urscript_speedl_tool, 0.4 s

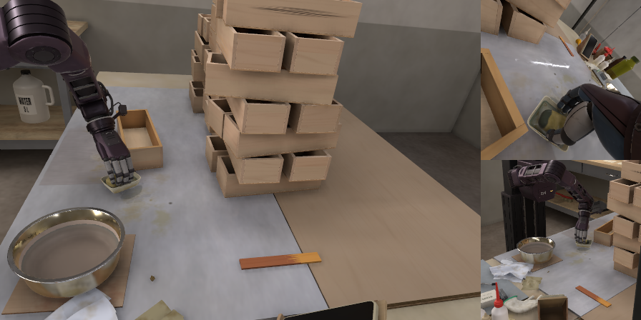R -255 479 704, 0 100 0, 71 0 -70, 40, tips 13 13 104, 18 66 104, 3 66 105, -10 66 102, -23 68 92. Camera 512, 5 50 87, 99 -10 0

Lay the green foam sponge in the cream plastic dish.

speedl(in_tool([0.002, -0.001, -0.026, 0.00, 0.00, 0.00]), a=5)
rq_move(126)
set_thumb([0.000, 0.004, 0.000])
set_index([0.000, -0.002, 0.003])
set_middle([0.000, 0.000, 0.000])
set_ring([0.000, 0.000, 0.000])
set_little([0.000, 0.000, 0.000])
